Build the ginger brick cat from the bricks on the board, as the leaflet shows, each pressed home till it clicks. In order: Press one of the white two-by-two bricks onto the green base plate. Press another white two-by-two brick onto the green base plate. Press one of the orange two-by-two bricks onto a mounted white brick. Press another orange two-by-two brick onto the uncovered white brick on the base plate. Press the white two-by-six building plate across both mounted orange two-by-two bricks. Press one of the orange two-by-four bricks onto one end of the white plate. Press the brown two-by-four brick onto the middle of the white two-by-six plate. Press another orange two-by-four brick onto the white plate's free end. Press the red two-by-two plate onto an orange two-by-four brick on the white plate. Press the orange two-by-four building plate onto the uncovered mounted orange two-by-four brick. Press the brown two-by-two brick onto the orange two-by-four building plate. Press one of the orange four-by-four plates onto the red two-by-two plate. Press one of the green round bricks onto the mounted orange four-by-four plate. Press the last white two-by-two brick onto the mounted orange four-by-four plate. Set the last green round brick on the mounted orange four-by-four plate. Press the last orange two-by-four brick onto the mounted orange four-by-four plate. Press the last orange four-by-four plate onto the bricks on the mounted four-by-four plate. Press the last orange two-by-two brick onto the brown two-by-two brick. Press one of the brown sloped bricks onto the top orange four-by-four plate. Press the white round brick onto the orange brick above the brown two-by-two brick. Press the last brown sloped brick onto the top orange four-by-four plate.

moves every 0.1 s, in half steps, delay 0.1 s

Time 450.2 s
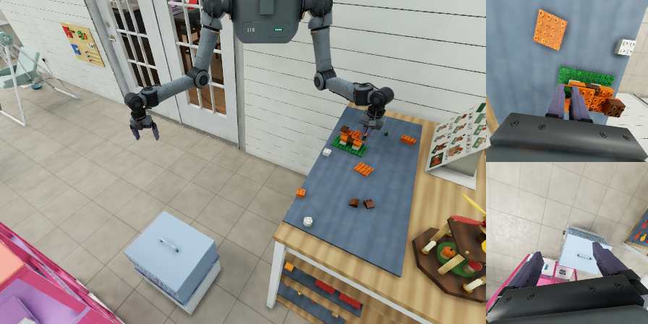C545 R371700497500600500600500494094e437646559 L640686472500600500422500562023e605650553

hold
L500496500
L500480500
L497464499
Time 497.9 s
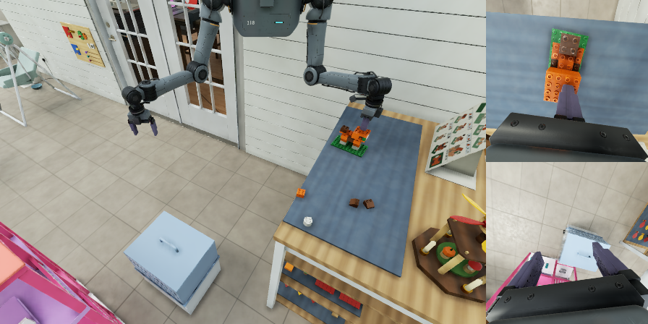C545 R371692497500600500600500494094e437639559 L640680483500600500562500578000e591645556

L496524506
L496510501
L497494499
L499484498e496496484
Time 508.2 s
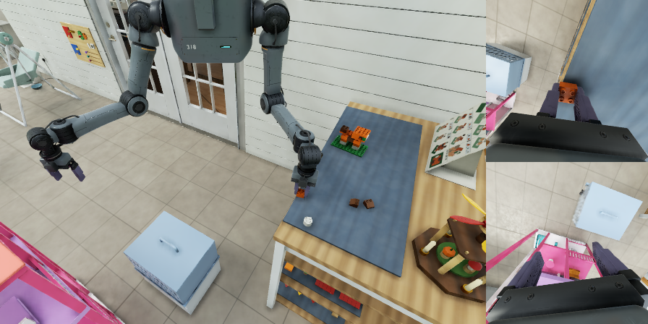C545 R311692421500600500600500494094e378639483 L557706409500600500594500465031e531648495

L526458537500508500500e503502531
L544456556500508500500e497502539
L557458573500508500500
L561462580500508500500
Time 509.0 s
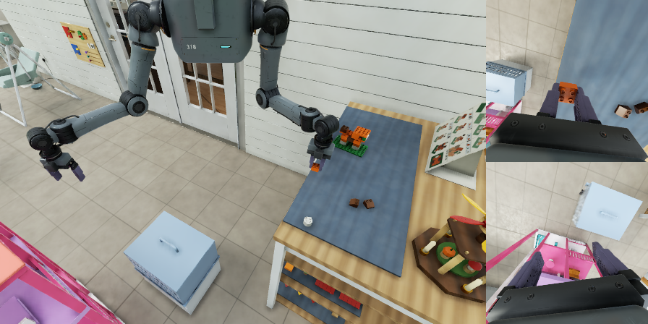C545 R311692421500600500600500494094e378639483 L579690436500600499589500454031e524648508

L565478585502508499500
L567478584502508499500
L569478583500508500500
L568480586500508500500
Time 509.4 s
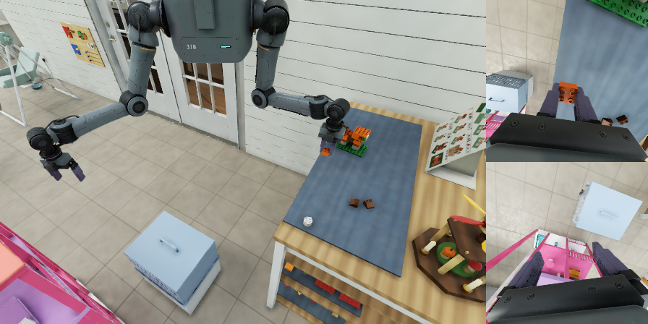C545 R311692421500600500600500494094e378639483 L593685455499600499586500449031e521647506

L568482586501508497500
L568484586501508497500
L567484584502508499500
L566486582502508499500
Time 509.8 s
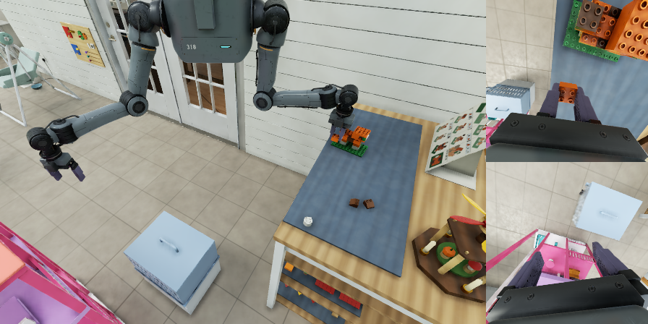C545 R311692421500600500600500494094e378639483 L608681474500600499583500444031e526648503

L562490577500508500500
L555492567500508500500
L539496548502506499500
L525502533502504499500
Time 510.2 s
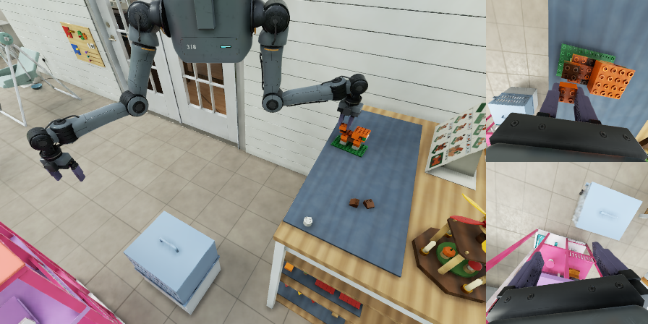C545 R312692421500600500600500494094e378639483 L621679490500600499579500439031e535648500

L513504517
L504500505
hold
hold
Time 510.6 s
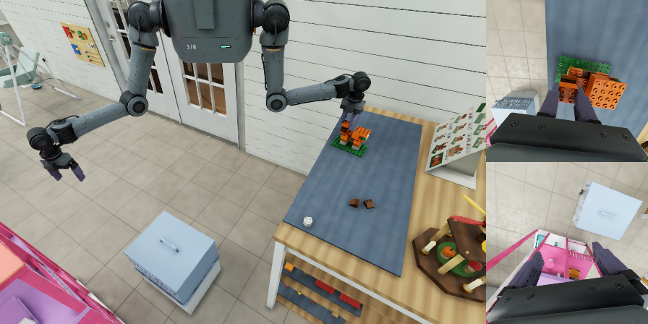C545 R311692421500600500600500494094e378639483 L623679493500600500578500438031e536648501

hold
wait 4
L502508499
L503516501
L503516501
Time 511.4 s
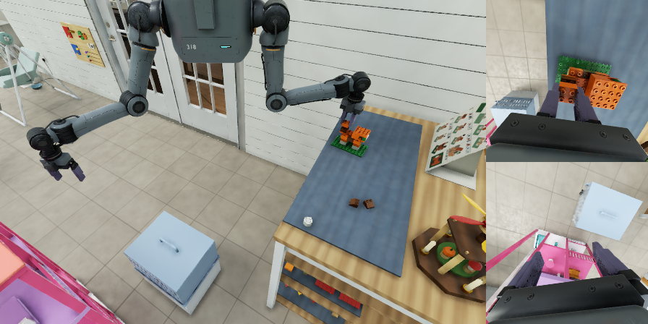C545 R311692421500600500600500494094e378639483 L623681493500600500578500438031e536648501

L501510502
L502504499
hold
hold
L503502501
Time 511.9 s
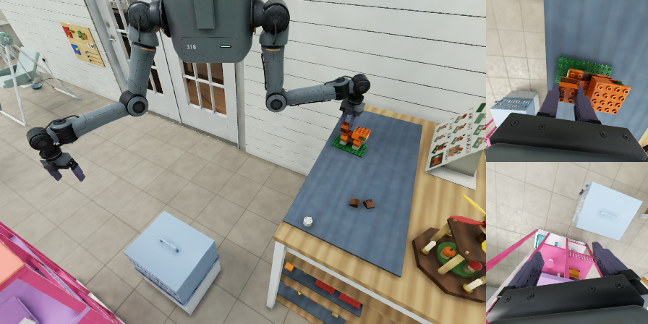C545 R311692421500600500600500494094e378639483 L623682494499600500578501438031e536648501

L501502502
L499502503
L498502501
L497502499
hold
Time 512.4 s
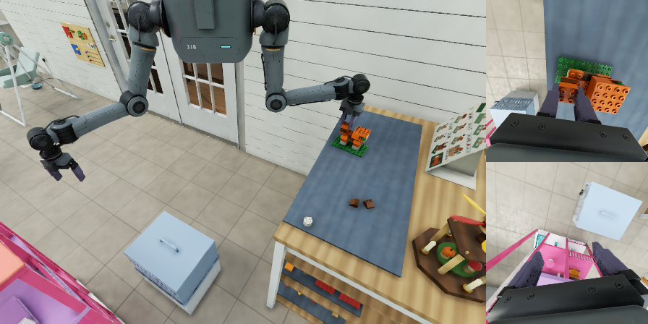C545 R312693421500600500600500494094e378639483 L623682494500600500578500438031e536648501

L499502498
hold
L500504500
hold
L498508501
L498510501
L498514501
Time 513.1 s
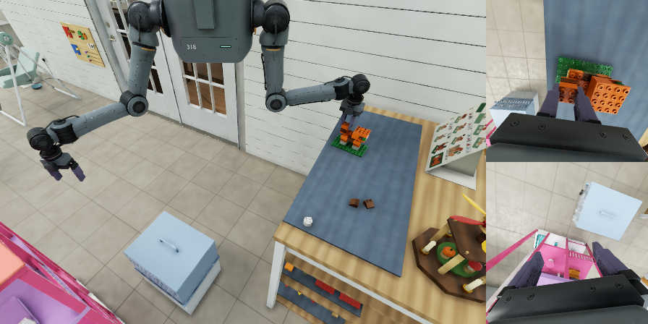C545 R312693421500600500600500494094e378639483 L623682494500600500578500438031e535648501

L496518500
L496516500
L496516500
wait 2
L498508501
L500502500500500500513
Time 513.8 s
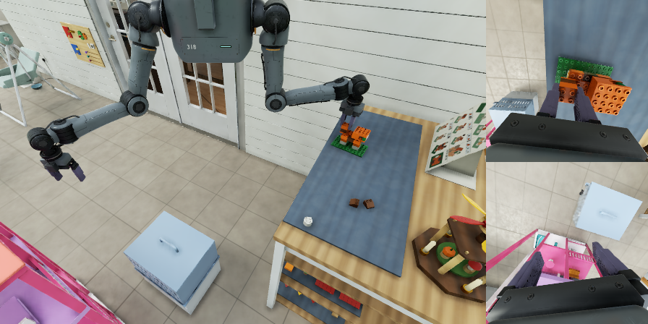C545 R312693421500600500600500494094e378639483 L623683494500600500578500438031e535648501

L500500500
hold
hold
hold
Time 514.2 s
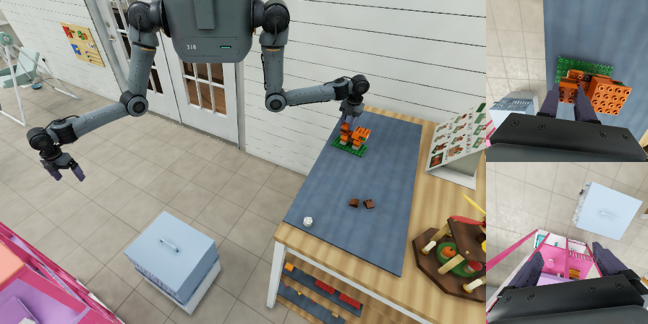C545 R311692421500600500600500494094e378639483 L623683494500600500578500438031e535648501

hold
L502496499
L502480499
L500464496
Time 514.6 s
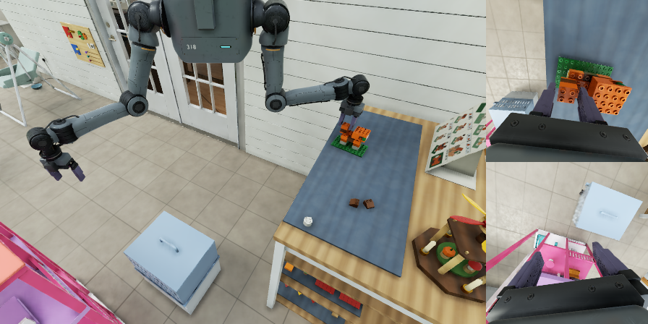C545 R311692421500600500600500494094e378639483 L623682494500600500578500438044e536648501

L501462478500494500500e513498506
L499468458500488500500
L500476432500482500500
L500486408500478500505
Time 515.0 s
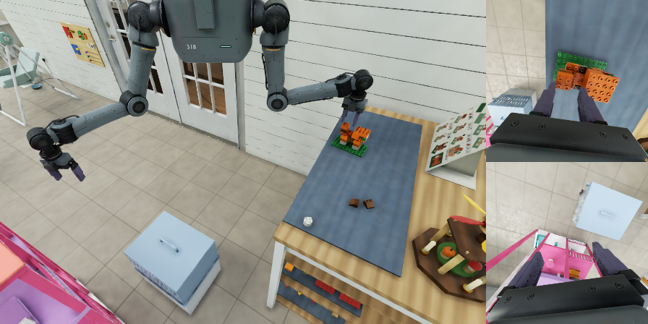C545 R312692421500600500600500494094e378639483 L624675489500600500581500441044e538647501

L499496400500478500500
L499504400498478501500
L501510399498476501500
L501514397500476500500
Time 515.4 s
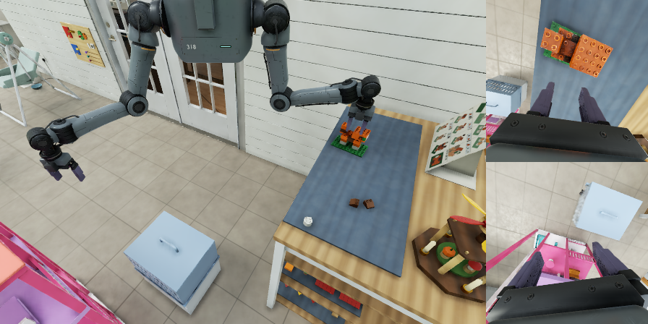C545 R311692421500600500600500494094e378639483 L624674465500600500591500458049e545646498

L501518397500478500500
L501520399498478501500
L500522402498476501500
L500524402500478500500
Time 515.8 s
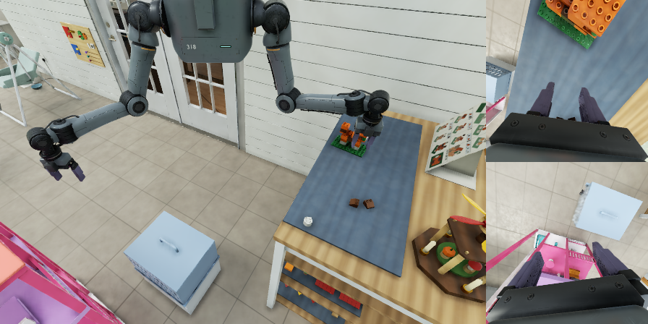C545 R311692421500600500600500494094e378639483 L624678443500600500597500475049e552644490

L500528402499478498500
L500530402497476499500
L501532404498478501500
L501532404500478500500
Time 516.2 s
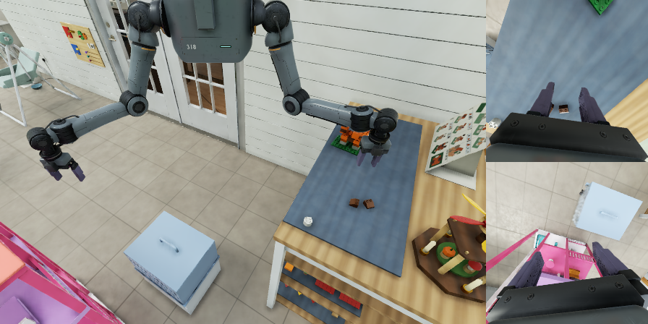C545 R311692421500600500600500494094e378639483 L624685421500600500600500493049e557639478

L502536406499478498500
L501538410497476499500
L499538422498476501500
L500534436498478501500
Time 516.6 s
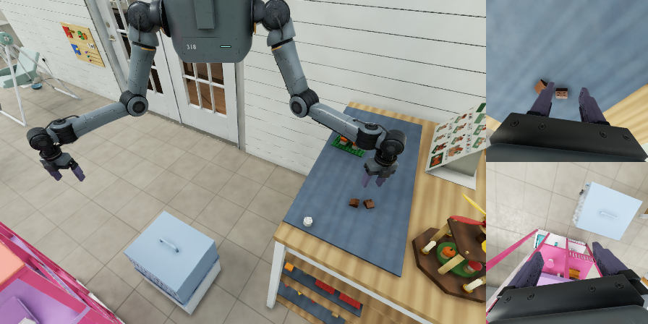C545 R311692421500600500600500494094e378639483 L624693401500600500599500510049e562631463

L499526458499484498500
L499520475499490498500
L500514489
L500506494498498501500
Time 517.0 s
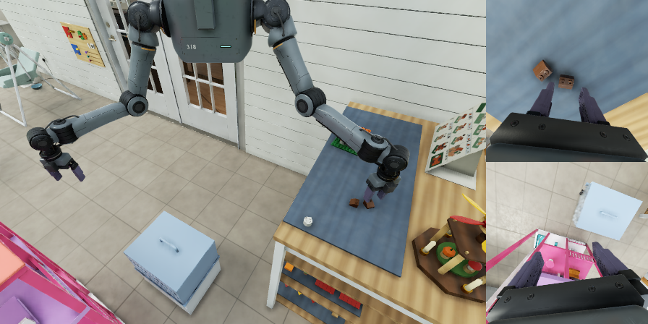C545 R311692421500600500600500494094e378639483 L624698393500600500598500521049e564626457

hold
L499500498500500500500
L500500500
hold
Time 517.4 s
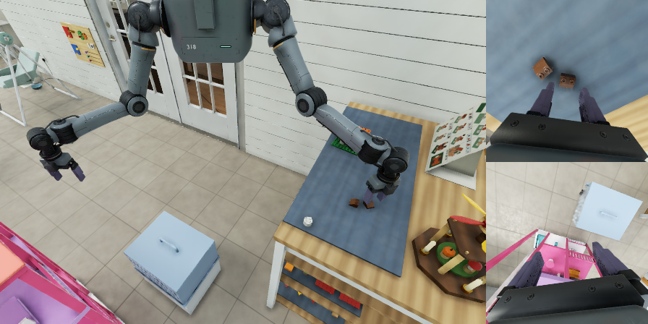C545 R311692421500600500600500494094e378639483 L624699392500600500598500522049e564625456

L500502500
L498512501
L497522499
L497530499
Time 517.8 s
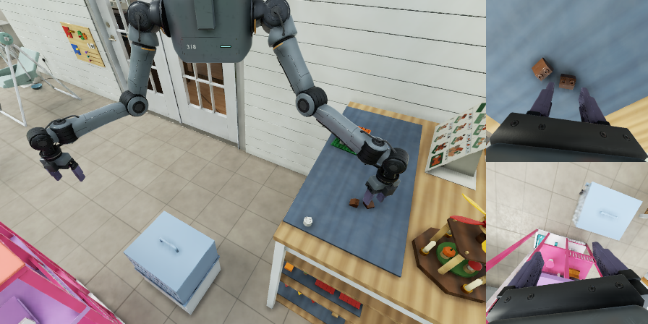C545 R311692421500600500600500494094e378639483 L624701392500600500598500522049e564625456

L500532500
L500526500
L500514500
L500506500
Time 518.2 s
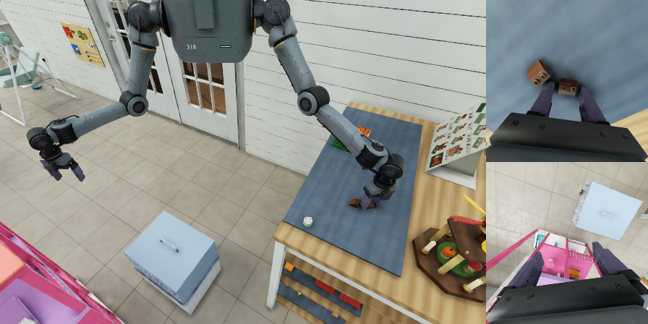C545 R311692421500600500600500494094e378639483 L624707392500600500598500522049e565623454

hold
hold
L500498500500500500460
L500500500500500500460
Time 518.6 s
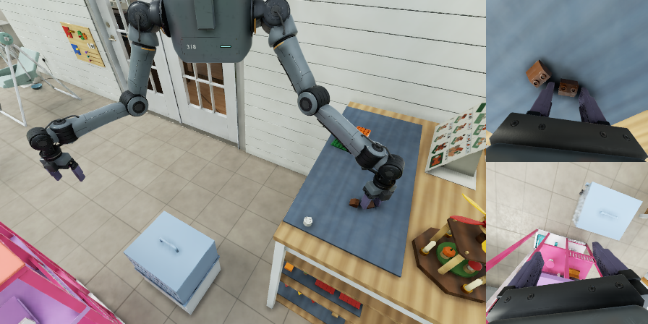C545 R311692421500600500600500494094e378639483 L624707392500600500598500522049e565623454

L500500500500500500460
hold
L500500500500500500461
hold
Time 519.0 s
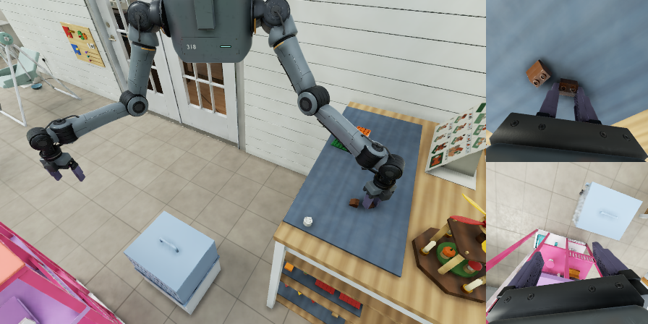C545 R311692421500600500600500494094e378639483 L624707392500600500598500522031e565623454

hold
Le497492486
Le495484476
Le499478473
Le502474471
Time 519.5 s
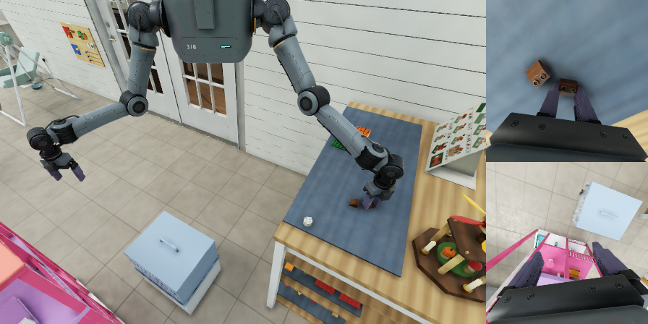C545 R311692421500600500600500494094e378639483 L624707392500600500598500522031e564620450

Le505470473
Le510468475
Le515462477
Le520460480
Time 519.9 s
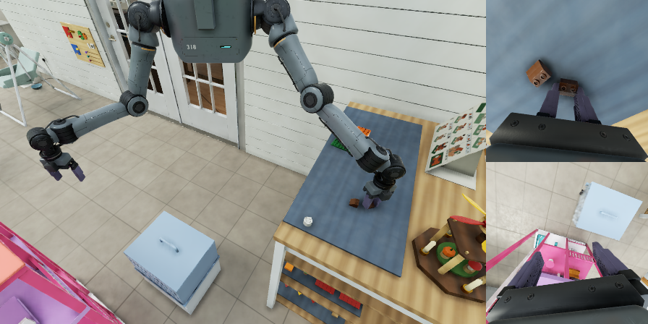C545 R312692421500600500600500494094e378639483 L624707392500600500598500522031e567613445

Le527456481
L500498500500496500500e525462487
L501490502500488500500e510480492
L501480504500478500500e495494493
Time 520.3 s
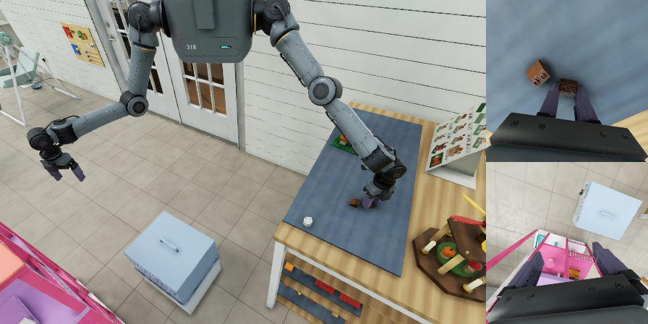C545 R312693421500600500600500494094e378639483 L624707392500600500597500524031e571606442

L502474510500470500500
L501472521500464500500
L501472532500462500500
L503470542500464500500
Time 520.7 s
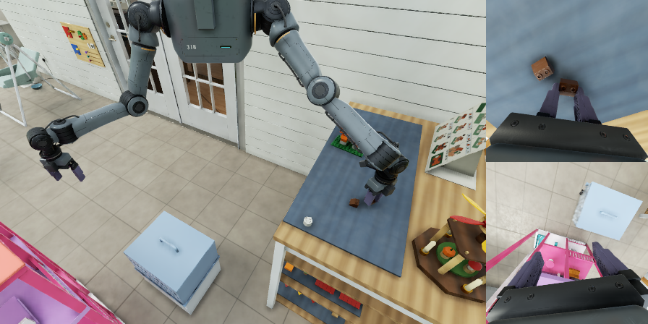C545 R312692421500600500600500494094e378639483 L624701395500600499589500546031e565609440

L503470550503464501500
L505472554503464501500
L507472553500464500500
L510474550500466500500e489504498
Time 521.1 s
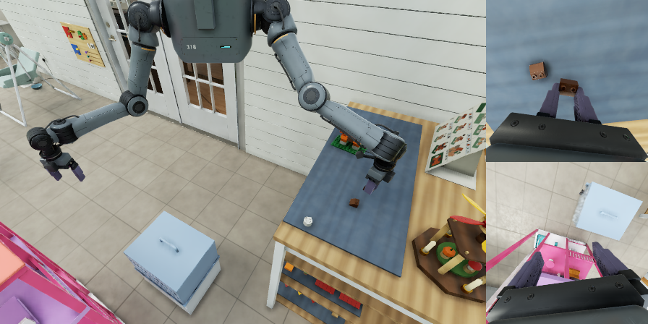C545 R311692421500600500600500494094e378639483 L625695405500600500575500566031e561613441

L507480542500472500500e490474474
L504484535503476501500e491464469
L500488534503478501500e492468473
L503486544502474499500e491470476
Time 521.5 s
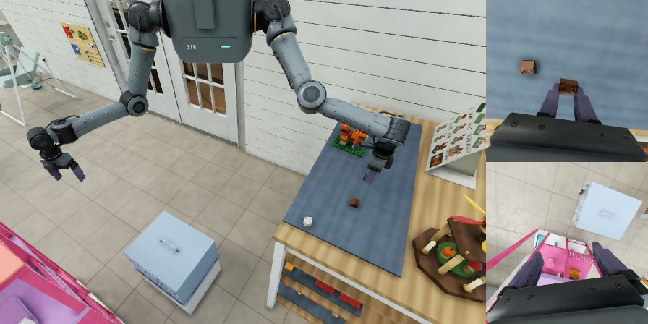C545 R312692421500600500600500494094e378639483 L626691415500600499558501581031e558611438

L504482552500468500500e494470477
L506480556500464500500e498474482
L506482557500464500500e501478487
L507482559501464502500e508470486
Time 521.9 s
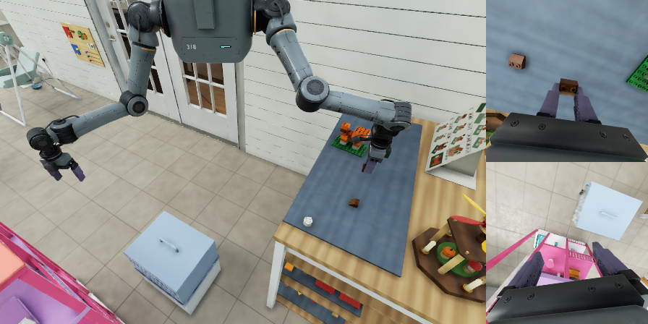C545 R312692421500600500600500494094e378639483 L627686427500600499534501594031e556604432

L507482559503464501500e512464485
L506482557502464499500e516460486
L506484557500462500500e519454487
L505486560500462500500e526452490
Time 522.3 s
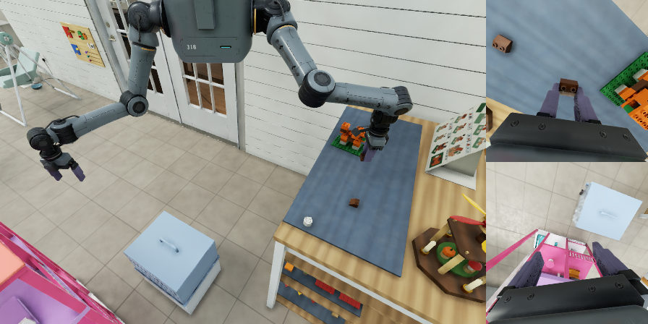C545 R311692421500600500600500494094e378639483 L628683440500600500507500600031e560595429

L508486561500464500500e532450495
L507486559500464500500e533450498
L505486560502464499500e537446501
L505488560503464501500e534458507
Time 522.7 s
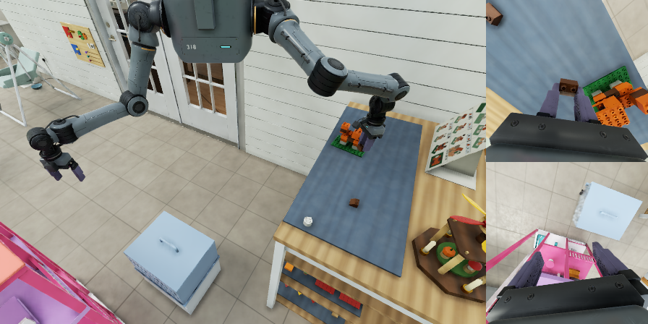C545 R311692421500600500600500494094e378639483 L629680452500600499482501598031e565586429

L505488560500464500500
L507488559500464500500e535474515
L505490556500464500500e540464517
L505492549500464500500
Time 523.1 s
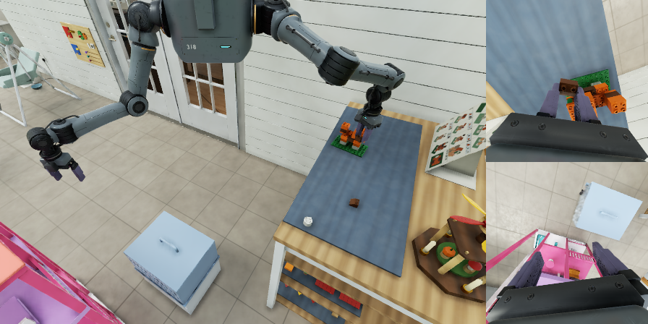C545 R311692421500600500600500494094e378639483 L630677466500600500453500588031e575577432

L505494543500464500500
L503496537500464500500
L503498531500464500500
L501500521500472500500
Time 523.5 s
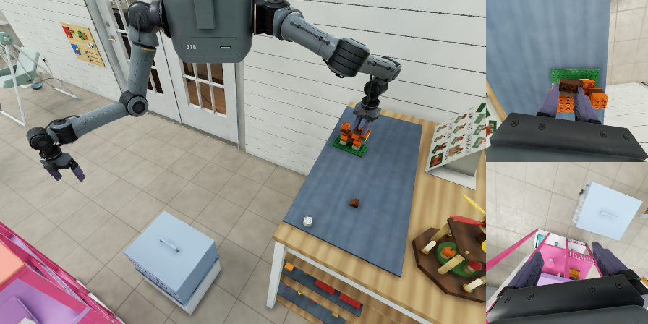C545 R311692421500600500600500494094e378639483 L631676476500600500430500572031e580575435

L501502515500480500500
hold
hold
L500500500500500500500
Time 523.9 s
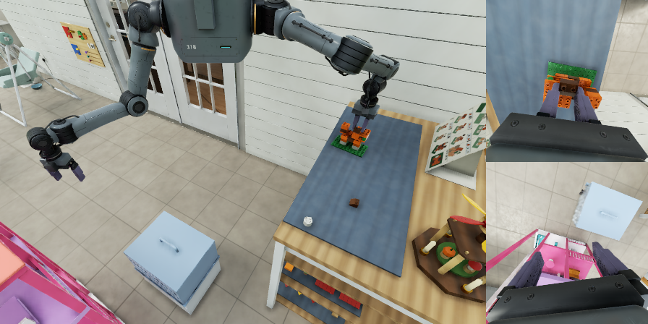C545 R311692421500600500600500494094e378639483 L632676478500600500422500562031e581574436

hold
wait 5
L500508500
L500516500
L500514500
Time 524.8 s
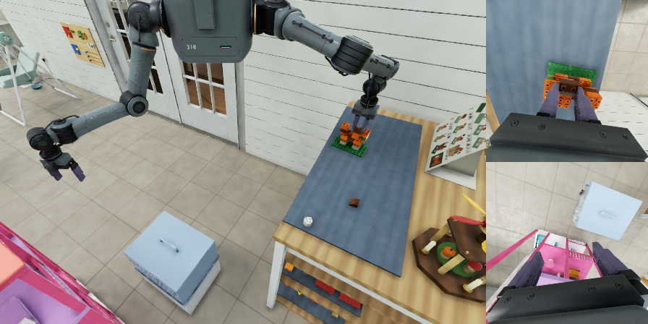C545 R312692421500600500600500494094e378639483 L632678478500600500422500562031e582575436

L502508499
L503504501
hold
L501502502
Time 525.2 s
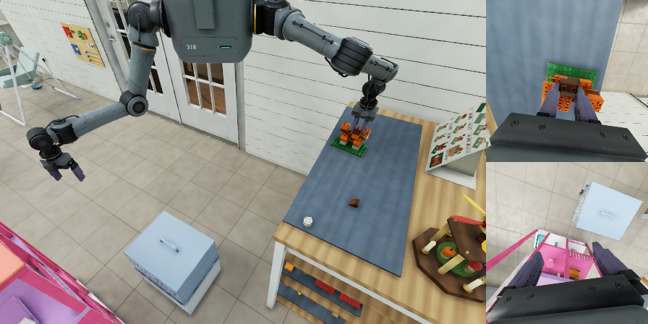C545 R311692421500600500600500494094e378639483 L632679478500600500422500562031e582576437

L499502503
L498502501
hold
L499502498
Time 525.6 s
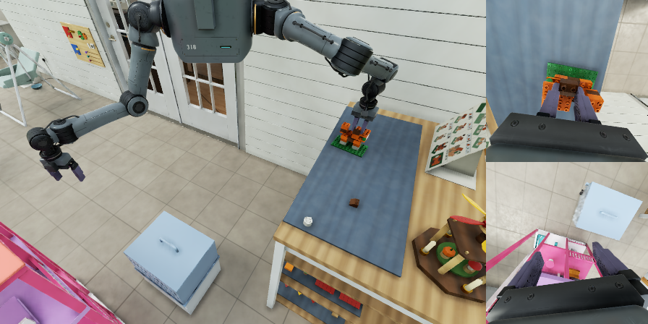C545 R312692421500600500600500494094e378639483 L632679478500600500422501562031e582576437

L501504497
L502504499
L503502501500500500500
hold
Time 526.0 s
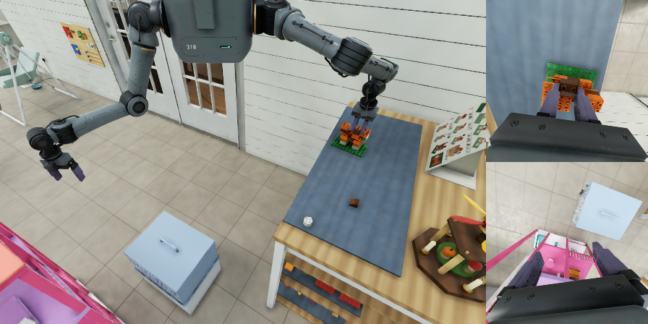C545 R311692421500600500600500494094e378639483 L632679478500600500422500562031e582576437

L500502500
L500506500
L500508500
hold
hold
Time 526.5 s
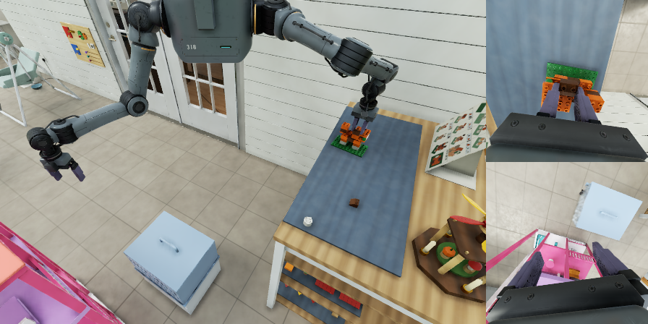C545 R311692421500600500600500494094e378639483 L632680478500600500422500562031e582576437

hold
L498508501
L498512501
hold
hold
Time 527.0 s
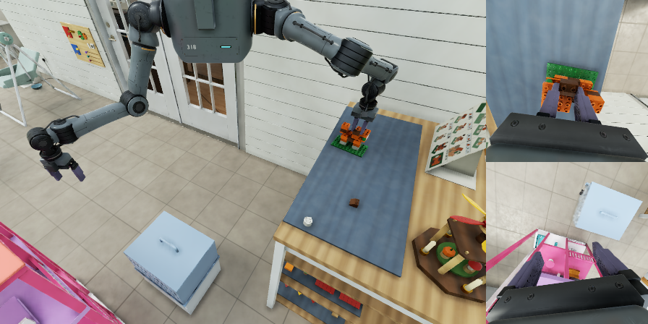C545 R312693421500600500600500494094e378639483 L632680478500600500422500562031e582576437

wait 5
L496514501
L496518501
hold
hold
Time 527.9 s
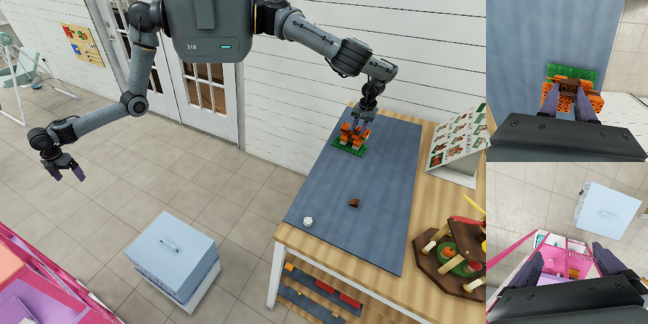C545 R312693421500600500600500494094e378639483 L631680478500600500422500562031e582576437

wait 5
L494520502
L495522504
L495524504
hold
L495522504
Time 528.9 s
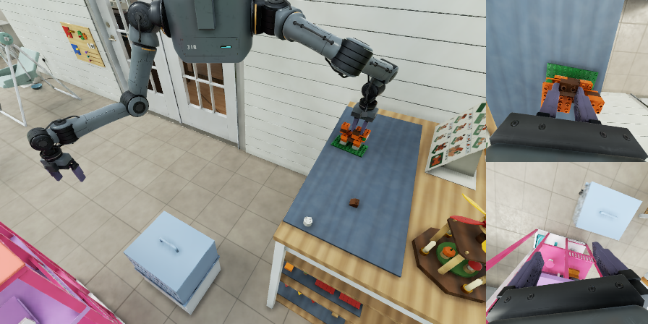C545 R312693421500600500600500494094e378639483 L631680478500600499422500562031e582577437

hold
L495520504
L497512503
L500502500500500500513
L500500500
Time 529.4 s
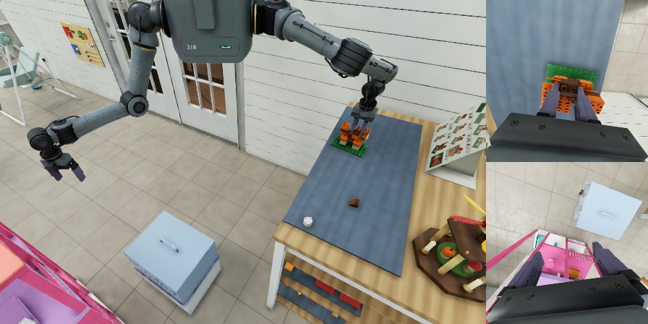C545 R312693421500600500600500494094e378639483 L631680478500600499422500562031e582576437

hold
hold
L500496500
L500480500
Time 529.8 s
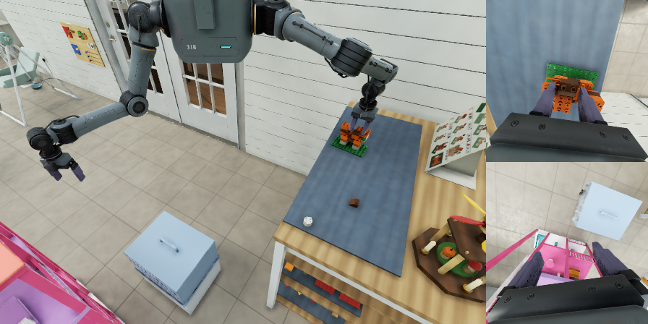C545 R311692421500600500600500494094e378639483 L631680478500600500422500562044e582576437

L499466496
L489464481500506500500
L473468461500514500500
L456478439500520500500
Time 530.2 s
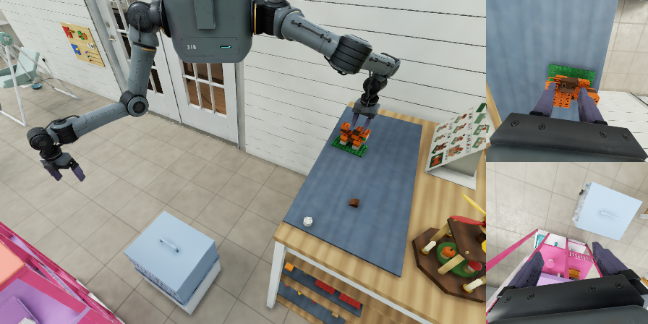C545 R312692421500600500600500494094e378639483 L629672474500600499425500566044e577572432

L446488424500522500505
L441496415500522500500
L441502415502522499500
L441508415503524501500e418490468
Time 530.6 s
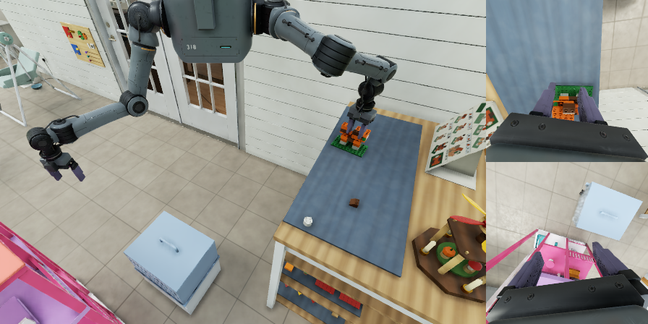C545 R311692421500600500600500494094e378639483 L616671456501600500437500578044e559570423

L439512414501524502500e420488474
L441514415498524501500e427492480
L442516417498524501500
L442518417500522500500
